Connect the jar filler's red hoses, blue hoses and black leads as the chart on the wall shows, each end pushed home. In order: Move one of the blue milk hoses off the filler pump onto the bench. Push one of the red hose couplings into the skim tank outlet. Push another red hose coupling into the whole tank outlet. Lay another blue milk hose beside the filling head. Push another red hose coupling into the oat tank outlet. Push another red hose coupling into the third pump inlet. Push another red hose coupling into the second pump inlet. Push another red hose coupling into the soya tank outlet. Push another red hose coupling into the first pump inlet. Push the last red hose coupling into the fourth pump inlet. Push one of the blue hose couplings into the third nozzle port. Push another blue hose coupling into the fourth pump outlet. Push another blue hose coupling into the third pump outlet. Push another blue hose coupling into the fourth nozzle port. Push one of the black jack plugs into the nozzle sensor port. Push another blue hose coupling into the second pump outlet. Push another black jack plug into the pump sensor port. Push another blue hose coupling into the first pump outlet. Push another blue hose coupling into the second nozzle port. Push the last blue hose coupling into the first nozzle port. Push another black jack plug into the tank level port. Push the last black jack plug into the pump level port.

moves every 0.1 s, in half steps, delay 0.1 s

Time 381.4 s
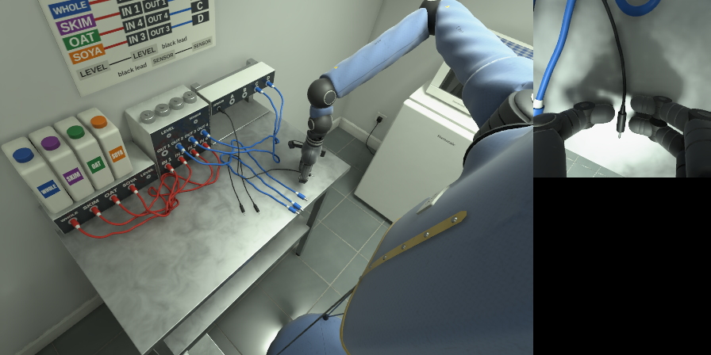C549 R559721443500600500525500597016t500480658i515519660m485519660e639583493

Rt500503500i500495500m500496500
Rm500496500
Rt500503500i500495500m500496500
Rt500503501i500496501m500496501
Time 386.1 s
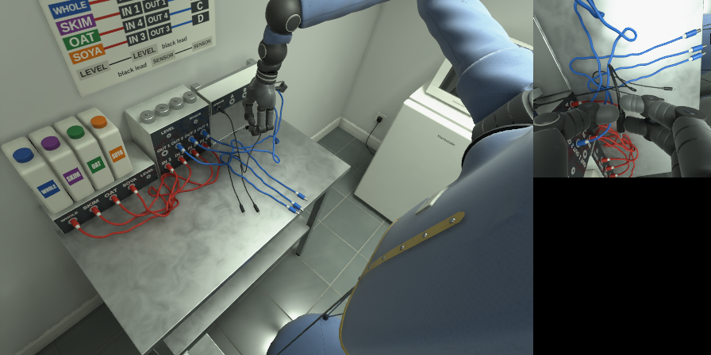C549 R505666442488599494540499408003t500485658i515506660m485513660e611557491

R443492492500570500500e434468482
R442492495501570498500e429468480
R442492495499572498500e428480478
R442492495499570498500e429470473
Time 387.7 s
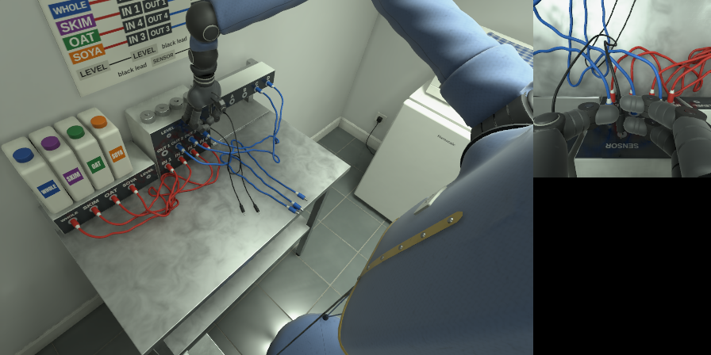C549 R467675451497600503426500432003t500485658i515506661m485513660e566548476

R498506499500498500500
R494516502
R493518504498498499500
R493514504
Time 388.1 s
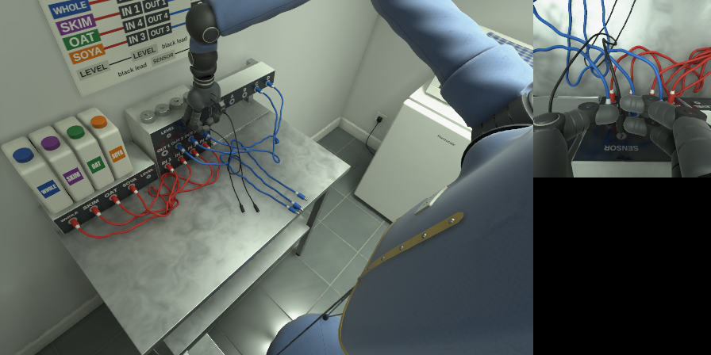C549 R466677451497600503427500432003t500485658i515506661m485513660e565550476

R494510502500498500500
R496506501
R498502501
R498502501
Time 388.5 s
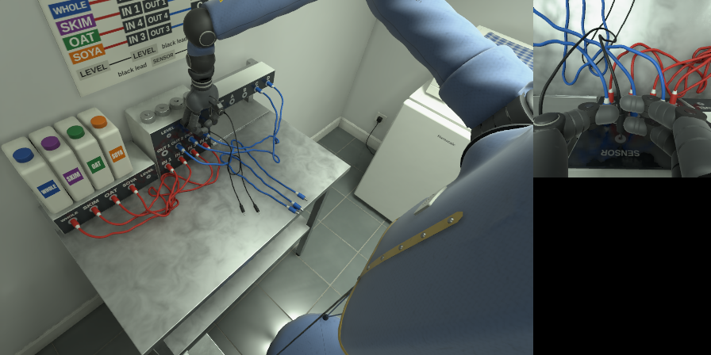C549 R464680452498600502428500431003t500485658i515506661m485513660e564552476

R496500501
R494496502
hold
hold
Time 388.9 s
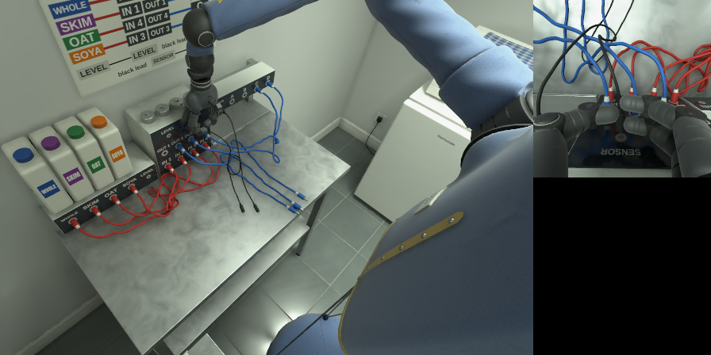C549 R464680453498600502428500431003t500485658i515506660m485513660e563552476

hold
hold
hold
R496498501t500503499m500497499
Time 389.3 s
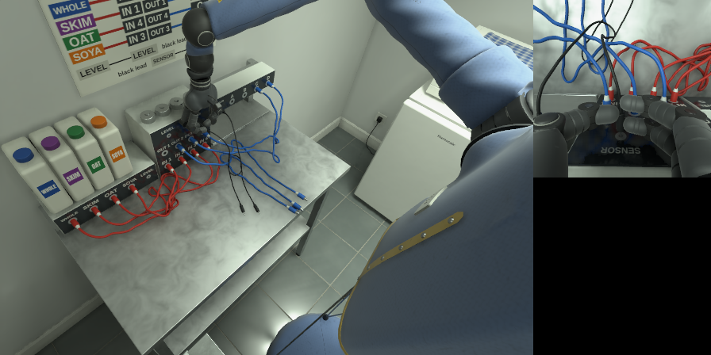C549 R463680453498600502428500431003t500485658i515506660m485513660e563552476

R493496504
R492496507
R490496507e488500493
R488496508
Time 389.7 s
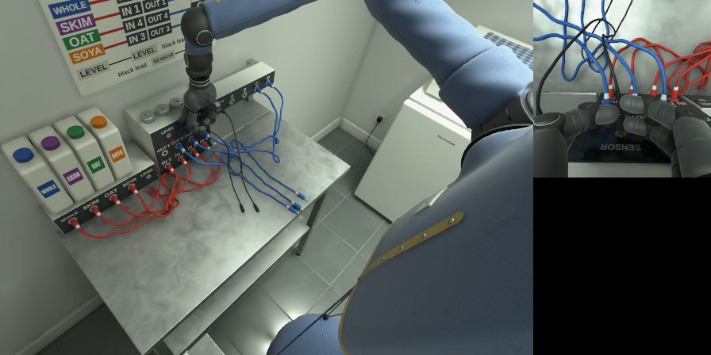C549 R462680454498600502428500431003t500484659i515506660m485513660e563552475

R488494508
R493498504t500504498m500497499
hold
hold
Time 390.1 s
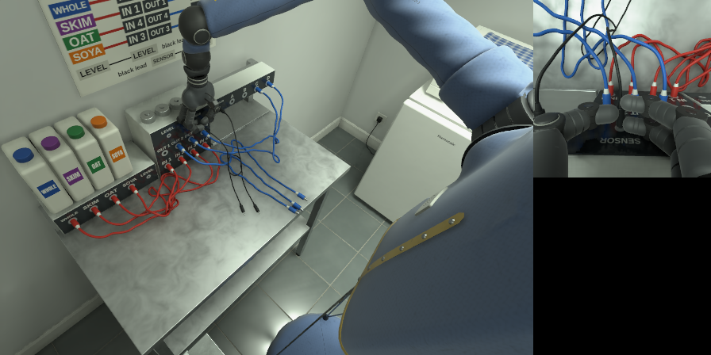C549 R461680455498600502428500431003t500484659i515507661m485512660e562552475

R498498501i500497498
R501498498t500500499i500503499m500502499
Rt500496500i500510499m500506500
Rt500494500i500511499m500507500
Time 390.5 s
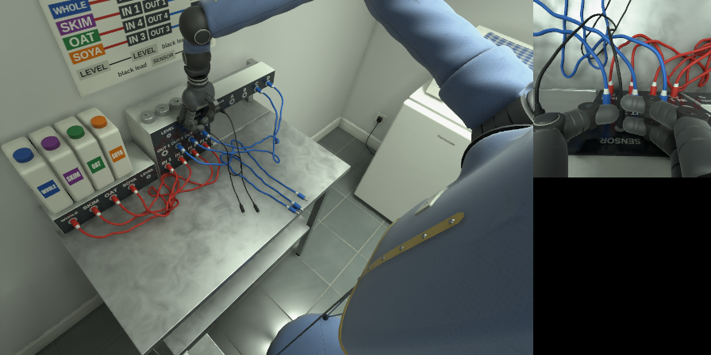C549 R461680455498600502428500431004t500484658i515508660m485513660e562552475

Ri500510500m500507500
R500496494m500507501
R505496490
R510498486502500501500m500504501
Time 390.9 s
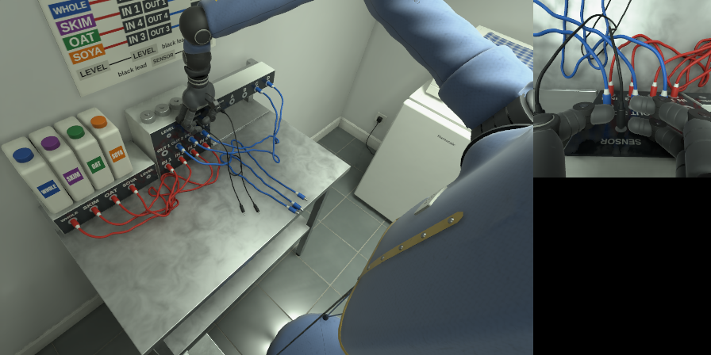C549 R461680455498600502428500431019t500479659i515519660m485520660e562552475

R509498489m500499500
Rt500501500
hold
Rt500504500i500496500m500496500
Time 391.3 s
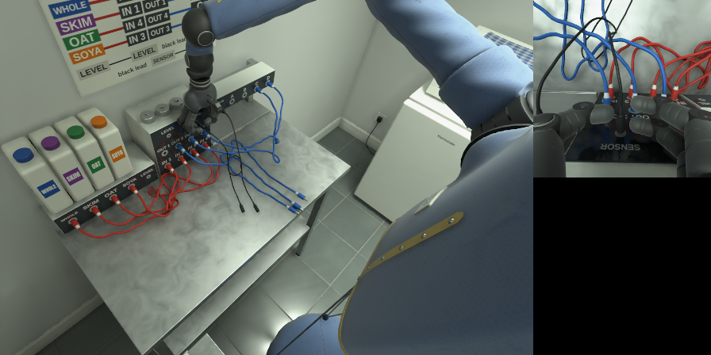C549 R463680454497600503428500431019t500479659i515520660m485521660e563552476

Rt500505500i500495500m500495500
Rm500495500
R501496498t500504500i500495500m500495500
Rt500503500i500495500m500495500
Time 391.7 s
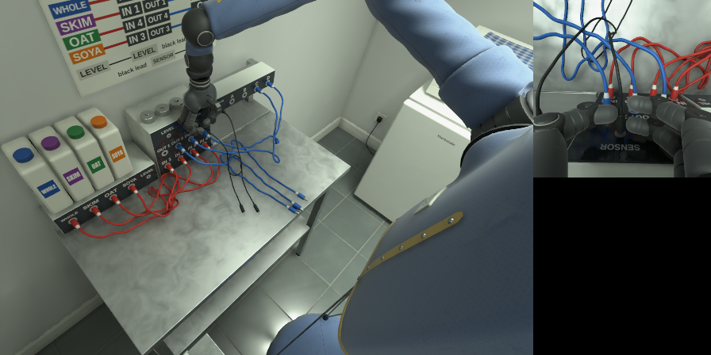C549 R463680454497600503428500431010t500483659i515515660m485516660e563552475

Rt500503500i500495500m500495500
Rt500504500i500495500m500495500
Rt500499500i500495500m500500499
Rt500504497i500497498m500496497
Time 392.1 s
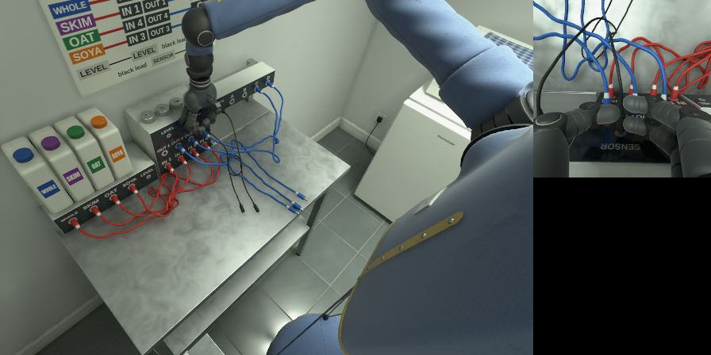C549 R463680454497600503428500431003t500486659i515510660m485512661e563552475

Rt500509494i500495496m500491495
Rt500511493i500494495m500489495
hold
Rt500511493i500494497
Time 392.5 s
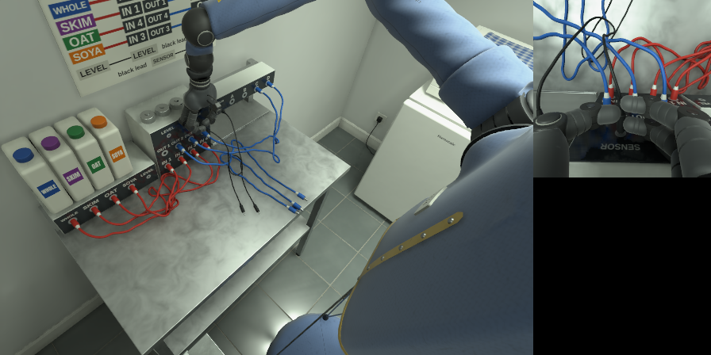C549 R463680454497600503428500431001t500487659i515507658m485513660e563552475

R496498501t500512493i500494497m500488495
R492498507m500488494
R486496510500500500500t500513492i500493496m500487494
R485498513
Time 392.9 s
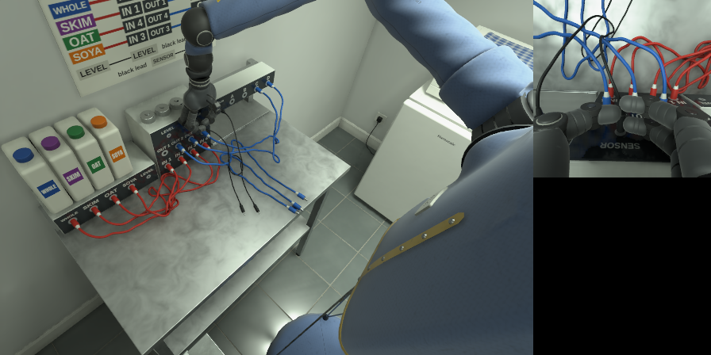C549 R462680454497600503428500430000t500487659i515506658m485512660e563552475

Rt500514491i500492496m500486493
hold
hold
R497498503t500512492i500494496m500488494
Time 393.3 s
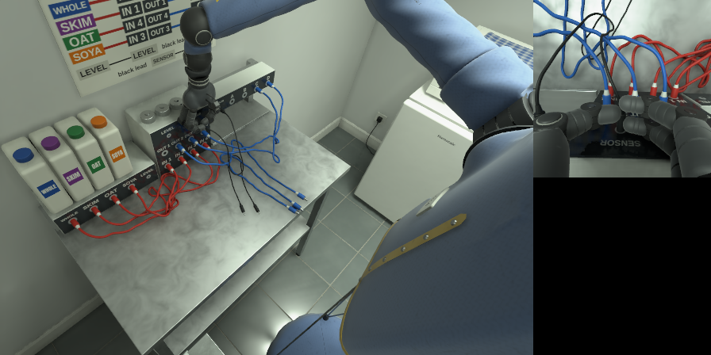C549 R462680455497600503428500430000t500487659i515505658m485512660e562552475

R501498498t500503496i500503499m500496497
Rt500493499i500513501m500506499
Rt500489501i500516502m500510500
Rt500488502i500515502m500511501
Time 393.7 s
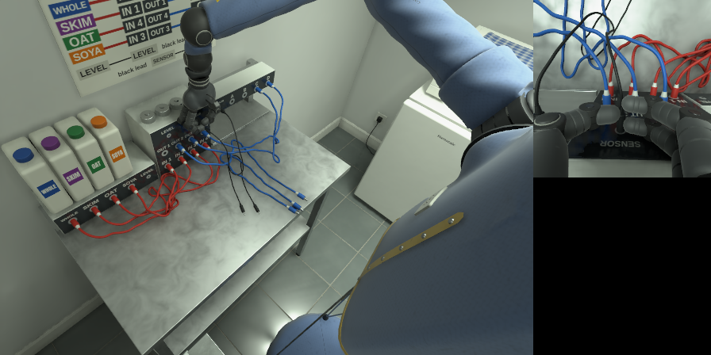C549 R462680455497600503428500430006t500484658i515512658m485514659e562552475

R503494495t500493501i500508501m500507501
Rt500498499i500503500m500502500
R503492495t500501499
R506476492i500499500
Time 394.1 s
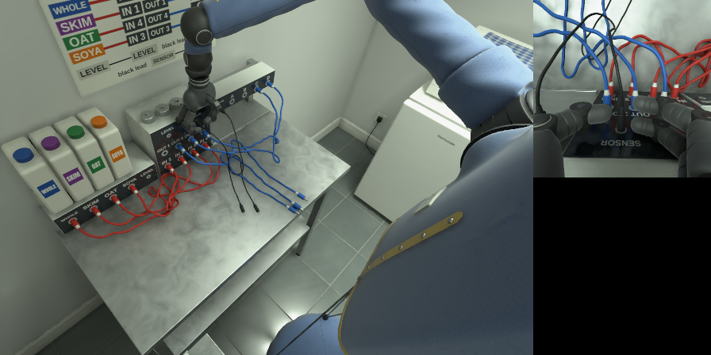C549 R462680455497600503428500430025t500475659i515523660m485523660e563552475

R514458483500498500500e510474499
R536454466500488500500
R556462450500476500500
R565486451499454498500
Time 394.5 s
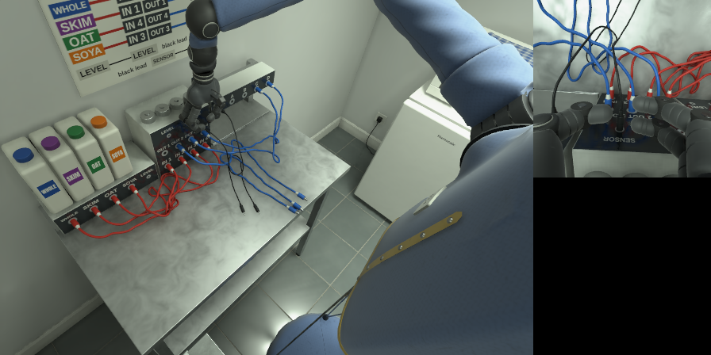C549 R467672450497600503433500426023t500476658i515522660m485523660e566547476

R561506459499432498500e530488510
R557518462499424498500e525488507
R559518459499422498500
R561516459499422498500
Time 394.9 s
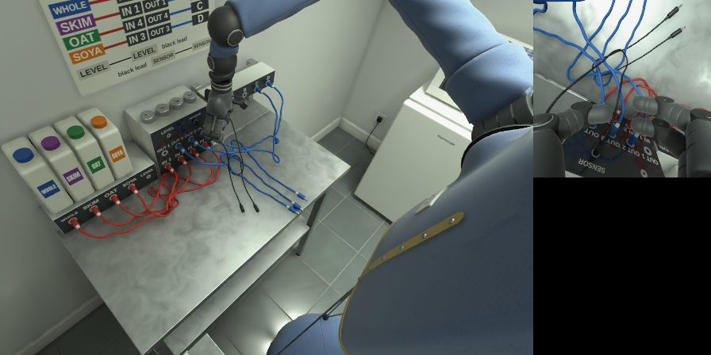C549 R481674441496600501478500403023t500476658i515522660m485522660e574543478

R561516461501422498500
R559516461501422498500e518494505
R557516462499424498500e518494505
R557518460499424498500e516498506
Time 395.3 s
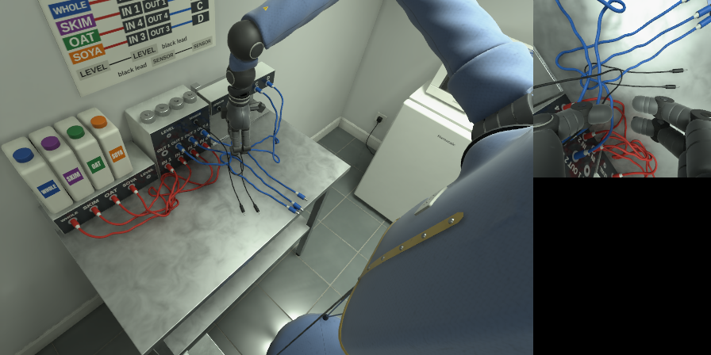C549 R494678433497600500537501407023t500476658i515522660m485522660e579541480

R559522461501422498500e512500505
R559526461502422499500
R559528461500422500500e520540517
R559530461499424498500e518548519
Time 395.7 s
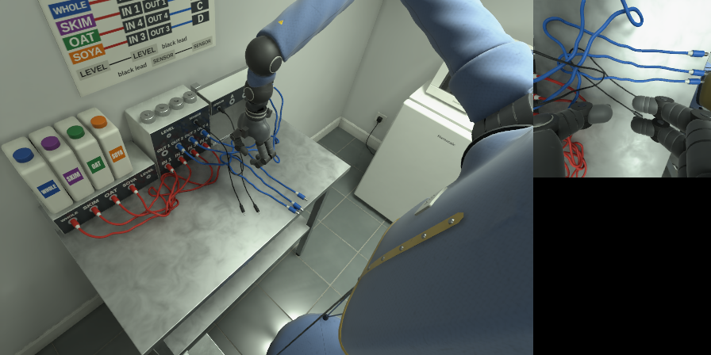C549 R507683424498600499583501444023t500476658i515522660m485522660e582540481

R559534461501422498500
R557536460502424499500
R559540459502424499500e497522505
R559542459502422499500e492524502
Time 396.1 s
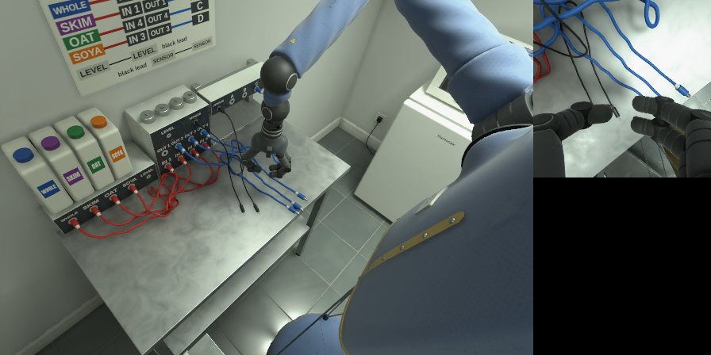C549 R520692416500600499600500500023t500476658i515522660m485522660e583548483

R559544459502422499500e494530506
R559544461500424500500e498534507
R559546461500424500500e498540509
R556542464500428500500e515576516
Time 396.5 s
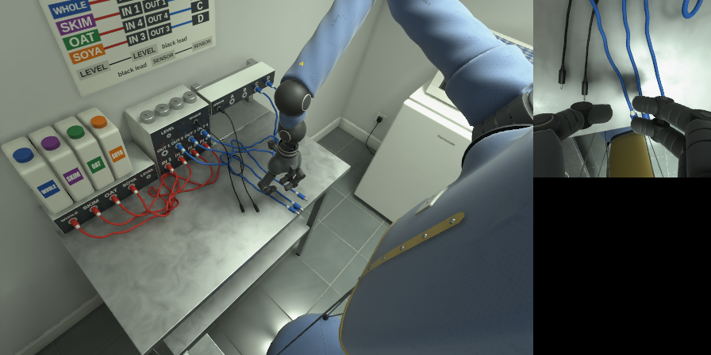C549 R533702408501600499582500557023t500476658i515522660m485522660e580553483

R545534470501440502500e539602526
R535526477501456502500e533580519
R523516485502472499500e522554510
R509506489502486499500
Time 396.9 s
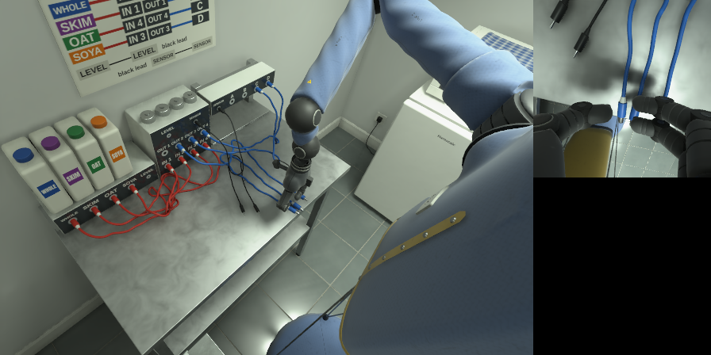C549 R542709402500600500552500585023t500476658i515522660m485522660e584570487

hold
hold
R501500498500500500500
hold
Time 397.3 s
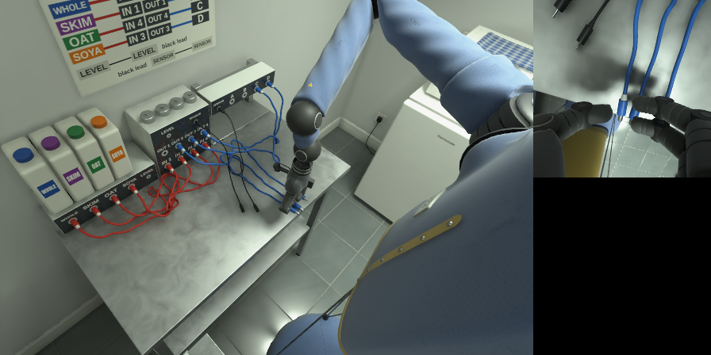C549 R543710401500600500549500587023t500476658i515522660m485522660e584574487

hold
R499504496510504491500e451514483
R496512493519510482500
R491516490524512476500
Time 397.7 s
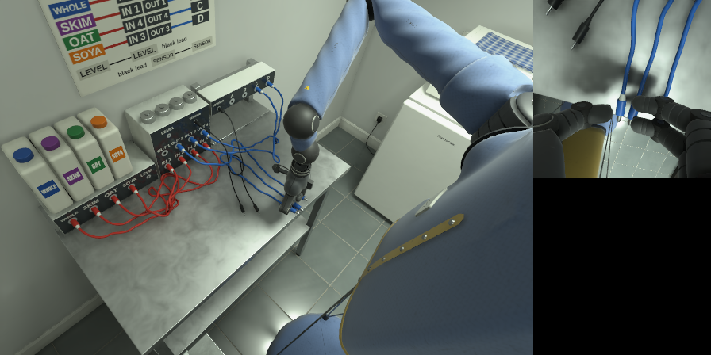C549 R543711402505600505551494586023t500476658i515522660m485522660e580575486

R493516492526510475500
R498526492518506482500e420538457
R501538496
R498530492495508504500
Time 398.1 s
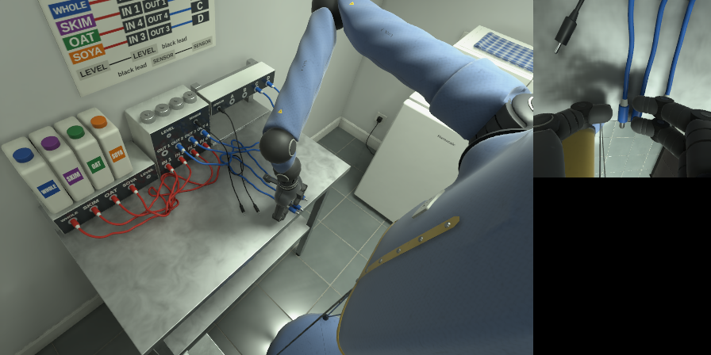C549 R542717400520597517554475580023t500476658i515522660m485522660e555579474

R486506481485514513500
R481496472477518520500
R479494471473520523500
R480500477481518518500
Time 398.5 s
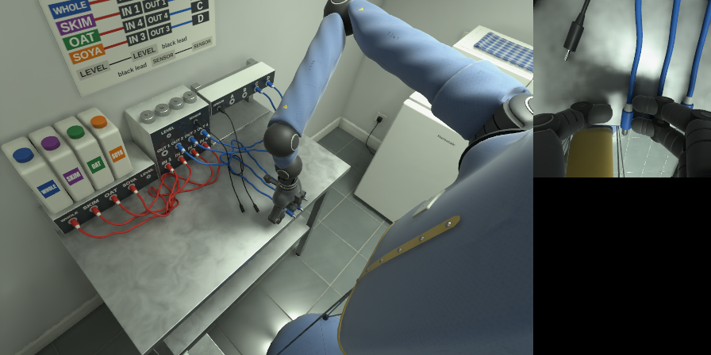C549 R539719397511599503564490576023t500476658i515522660m485522660e565584480

R481510479490516509500
R485512486495510504500
hold
Ri500501501
